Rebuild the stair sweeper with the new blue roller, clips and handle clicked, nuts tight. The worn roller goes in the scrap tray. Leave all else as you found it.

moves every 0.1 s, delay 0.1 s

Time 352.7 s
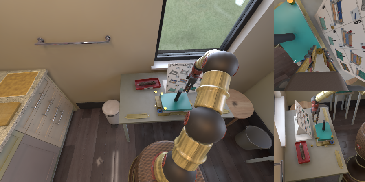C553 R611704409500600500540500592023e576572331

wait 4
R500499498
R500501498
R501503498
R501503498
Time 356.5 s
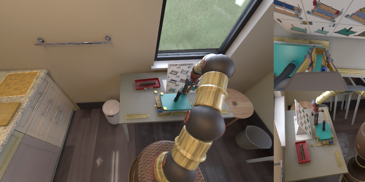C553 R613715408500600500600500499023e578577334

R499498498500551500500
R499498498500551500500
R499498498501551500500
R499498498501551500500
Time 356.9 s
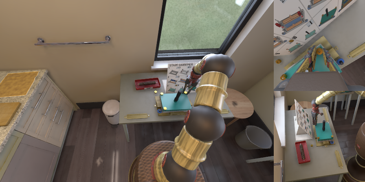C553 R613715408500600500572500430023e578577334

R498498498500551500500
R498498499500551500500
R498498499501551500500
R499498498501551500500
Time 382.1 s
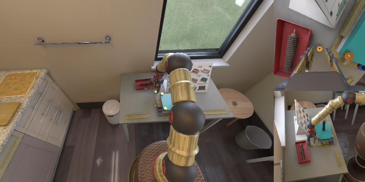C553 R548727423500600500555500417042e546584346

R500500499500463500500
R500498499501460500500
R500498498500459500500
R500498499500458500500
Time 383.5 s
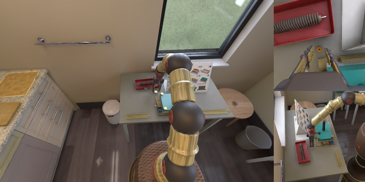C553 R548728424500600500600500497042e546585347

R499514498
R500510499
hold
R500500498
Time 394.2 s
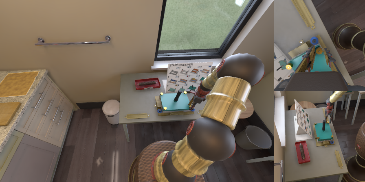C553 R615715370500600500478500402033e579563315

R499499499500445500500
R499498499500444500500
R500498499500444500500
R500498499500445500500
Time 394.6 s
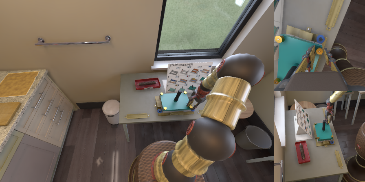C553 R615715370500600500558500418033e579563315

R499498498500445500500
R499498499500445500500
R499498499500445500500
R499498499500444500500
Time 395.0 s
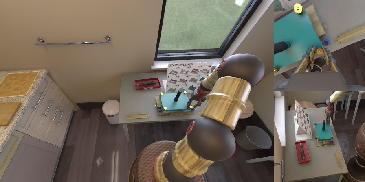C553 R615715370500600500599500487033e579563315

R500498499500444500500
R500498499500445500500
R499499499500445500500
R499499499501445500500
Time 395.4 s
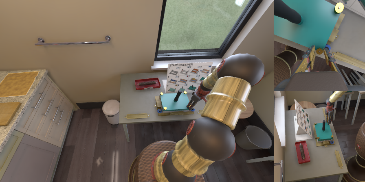C553 R615715370499600499577501564033e579563315

R499498499501445500500
R500498498500444499500
R499498498500444499500
R499498499500445500487
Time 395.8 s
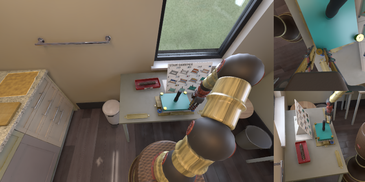C553 R615715370500600500504500600033e579563315

R500498499500445500500
R500498499500449500500
R499498499500468500500
R499498499500488500500
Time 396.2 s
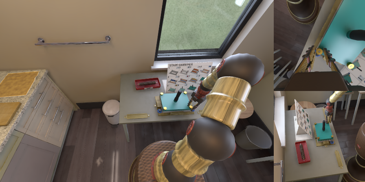C553 R615715370500600500434500575028e579563315

hold
R499498499500500500493
hold
hold
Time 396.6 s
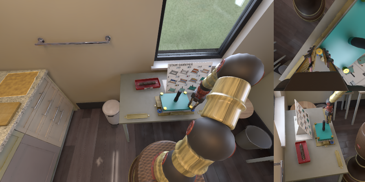C553 R615715370500600499431500572023e579563315

R499498498500523500500
R499498498500546500500
R499498498500555500500
R499498499500556500500
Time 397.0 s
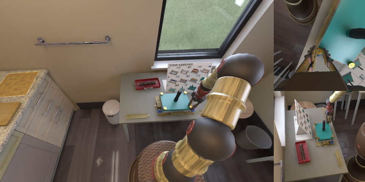C553 R615715370500600499467501595023e579563315

R499498499500556500500
R499498499500555500500
R499498499500555500500
R498498499500555500500
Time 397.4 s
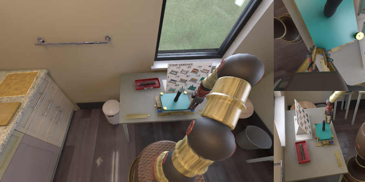C553 R615715370500600499548501588023e579563315

R498498499500556500500
R498498499501556500500
R498498499501555500500
R498498499500555500500
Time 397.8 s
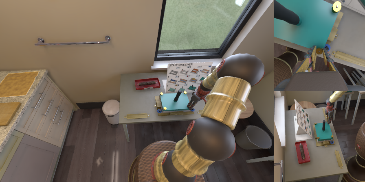C553 R614715370500600500597500524023e579563315

R498498499500555500500
R498498500501556500500
R498498500501556500500
R498498499501555500500
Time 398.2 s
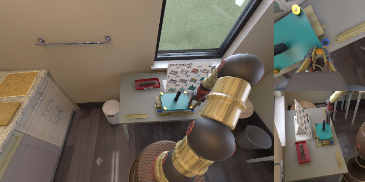C553 R614715370500600500583500444023e579563315

R498498499501555501500
R499498499501555501500
R499498500500556501500
R499498500500556500500
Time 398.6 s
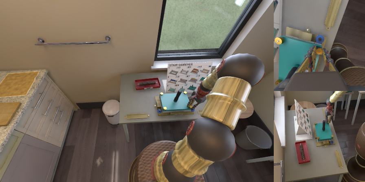C553 R615715370500600500516500401023e579563315

R499498500501555500500
R499498499501555500500
R499498499501555500500
R499498499501555500500
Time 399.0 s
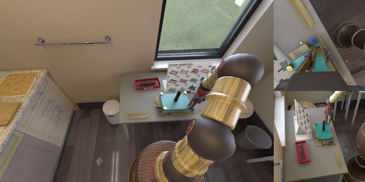C553 R615715370500600500438500422023e579563315

R499498499501556500500
R499498499500556500510
R499498499500555500500
R499498499500551500500
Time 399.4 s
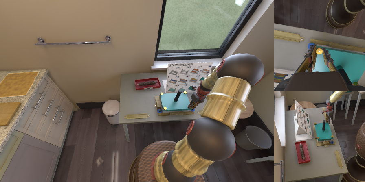C553 R615715370500600499400500493023e579563315

R499498499501533500500
R499498498500508500500
R500498498500479499500
R500499499500456499500
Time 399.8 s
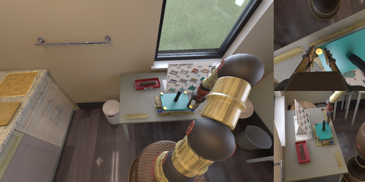C553 R615715370500600499403500526033e579563315

R499499499500446500500
R499498499500445500500
R500498499500445500500
R500498499500444500500
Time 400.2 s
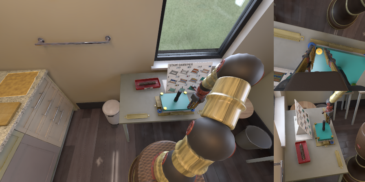C553 R615715370501600500413501450033e579563315

R499498499500444500500
R499498499500445500500
R499498498500445500500
R500498498500445500500
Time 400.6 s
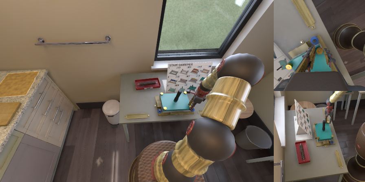C553 R615715370500600500479500402033e579563315

R500498499500445500500
R499498499500445500500
R499499499500444500500
R499498499500444500500
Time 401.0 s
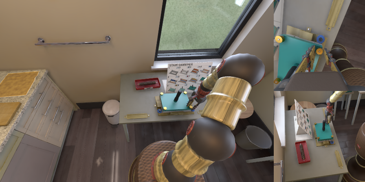C553 R615715370500600500557501418033e579563315

R499498499500445500500
R500498499500445499500
R500499499500445499500
R499498499500445500500
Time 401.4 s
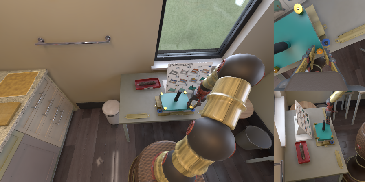C553 R615715370500600500599500487033e579563315

R499498499500444500500
R500498499500444500500
R499498499500445500500
R499498499500445500500
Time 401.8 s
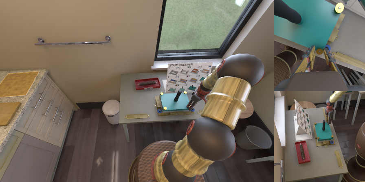C553 R615715370499600500576501564033e579563315

R499498499500445500500
R500498499500445500500
R500498499501445500500
R499499498501444500486
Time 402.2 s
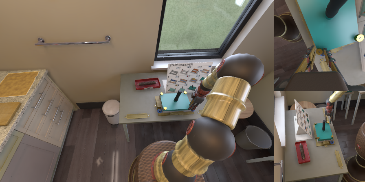C553 R615715370500600499505501600033e579563315

R499499498500444499500
R499498499500449499500
R499498499500468500500
hold
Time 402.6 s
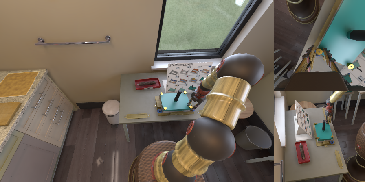C553 R615715370500600500434501575033e579563315

R500498499500498500500
hold
hold
R499498499500501500493
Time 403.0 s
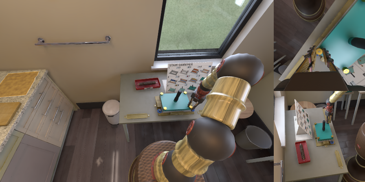C553 R615715370500600499431501572024e579563315

hold
hold
R499498499500523500500
R499498499500546500500
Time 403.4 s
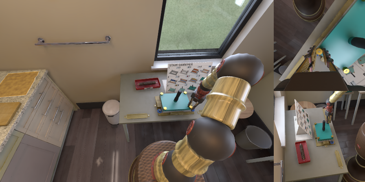C553 R615715370500600499434501575023e579563316

R499498498500554500500
R499498498501555500500
R499498498501556500500
R499498499500556500500
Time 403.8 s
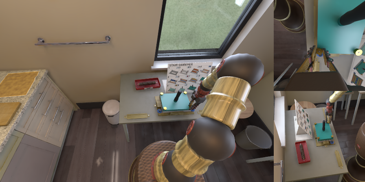C553 R615715370500600500509500600023e579563315

R499498499500555500500
R499498499500555500500
R498498499500555500500
R498498499501555500500
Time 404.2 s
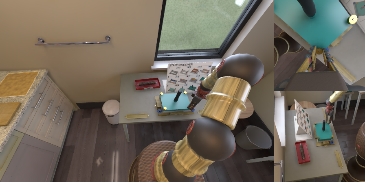C553 R615715370500600500579500561023e579563315

R498498499501556500500
R498498499501556500500
R498498499501555501500
R498498500501555501500
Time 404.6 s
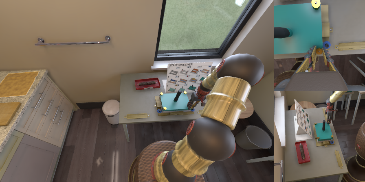C553 R615715370500600500599500483023e579563315

R498498500500556500500
R498498500500556500500
R498498500501555500500
R498498500501555500500
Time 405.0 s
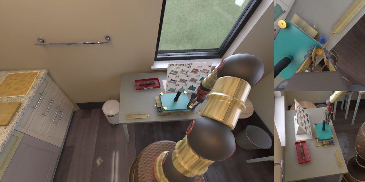C553 R614715370500600500554500416023e579563316

R498498500501556500500
R499498500501556501500
R499498500501555501500
R499498500501555500500
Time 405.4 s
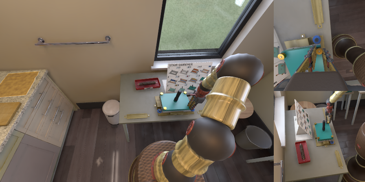C553 R615715370500600500474500403023e579563316

R499498500501555500500
R499498500501555500500
R499498499501556500500
R499498499501556500510
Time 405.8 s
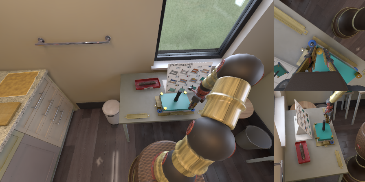C553 R615715370500600500412500453023e579563316

R499498499500555500500
R499498499500551500500
R499498499500533499500
R499498499500508499500
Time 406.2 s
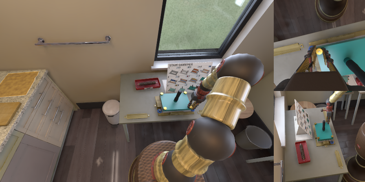C553 R615715370500600500404500528025e579563315

R499498499500479500500
R500498499500456500500
R500498499500446500500
R500498498500445500500
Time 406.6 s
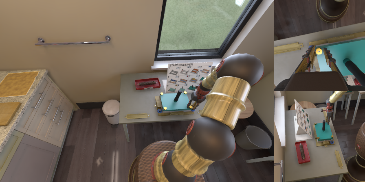C553 R615715370501600500401501489033e579563316

R500498498500445500500
R499498499500444500500
R499498499500444500500
R499498499500445500500
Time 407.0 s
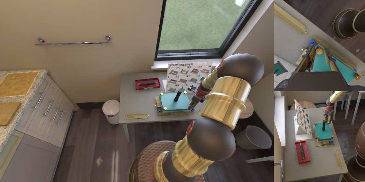C553 R615715370501600500441500419033e579563315

R500498499500445500500
R500498499500445500500
R499498499500445500500
R499498499500445500500
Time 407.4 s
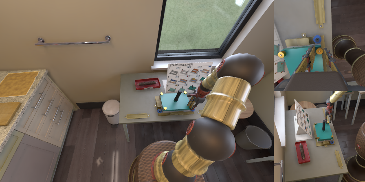C553 R615715370500600500519500402033e579563315

R499498499500444500500
R499499498500444500500
R499499498500445500500
R500498499500445500500
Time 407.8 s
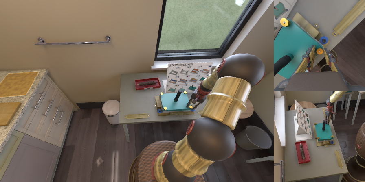C553 R614715370499600500586501448033e579563315

R500498499500445499500
R499498499500444499500
R499498499500444500500
R500498499500445500500
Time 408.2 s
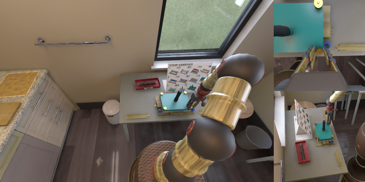C553 R614715370500600500596500528033e579563315

R500499499500445500500
R499498499500445500500
R499498499500445500500
R499498499500445499500
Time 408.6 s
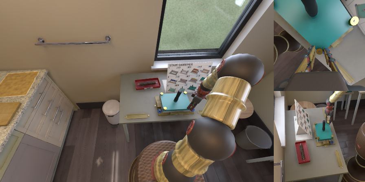C553 R615715370499600499544501590033e579563315

R499498499500444499500
R499498499500444500480
R500498499500445500500
R500498499500449500500
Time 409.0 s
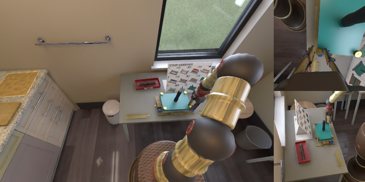C553 R615715370500600499464501593033e579563316

R500498498500468500500
R499498498500488500500
hold
hold
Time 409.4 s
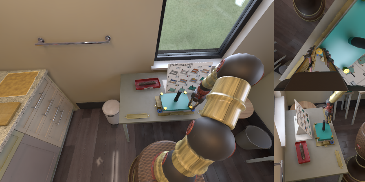C553 R615715370500600499430501572024e579563315

hold
hold
R499499499500522500500
R499499499500543500500
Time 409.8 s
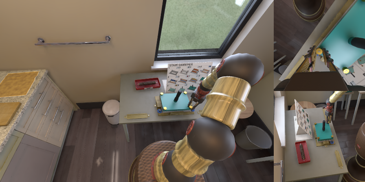C553 R615715370500600499433501575023e579563315

R499499499501551500500
R499499498501551500500
R499499498500551500500
R499498499500551501500
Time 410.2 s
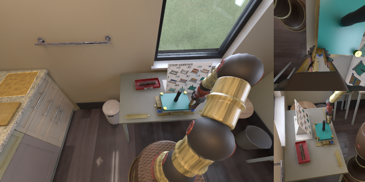C553 R615715370500600499502501600023e579563316

R499498499501551500500
R499498499501552500500
R498498499501552500500
R498498499501551500500
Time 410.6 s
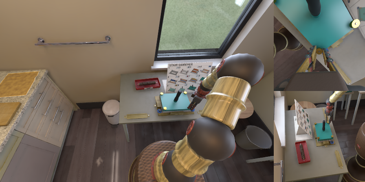C553 R615715370500600499571500570023e579563315

R498498499501551500500
R498498499501552500500
R498498499501552500500
R498498500501551500500
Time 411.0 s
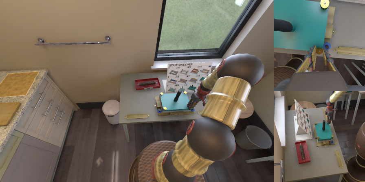C553 R615715370500600500600500501023e579563315

R498498500501551500500
R498498500500552500500
R498498500500552500500
R498498500501550500500
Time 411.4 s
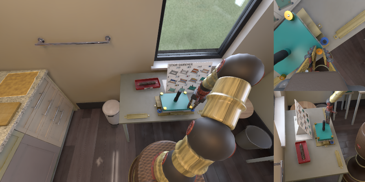C553 R615715370500600500572500431023e579563316

R498498500501541500500
R498498500501533500500
R499498500501530500500
R499498500500528500500
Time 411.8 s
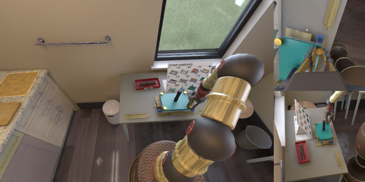C553 R614715370500600500523500403023e579563316

R500498500500521500500
R500498500501514500500
R500498500501511500500
R500498499500500500500
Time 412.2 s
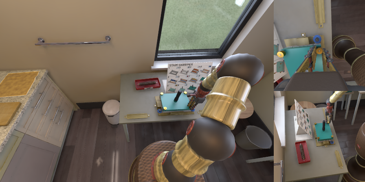C553 R615715370500600500496500400023e579563316

hold
R499498498
hold
hold
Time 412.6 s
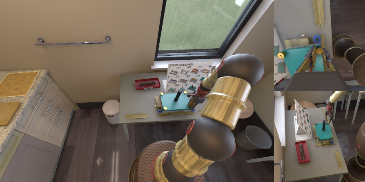C553 R614715370500600500497500400023e579563315

R499498498500499500512
hold
hold
hold
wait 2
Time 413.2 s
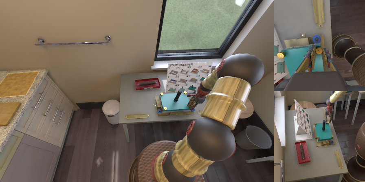C553 R614715370500600500498500400034e579563315

hold
hold
R499491499
R500482499500500500540
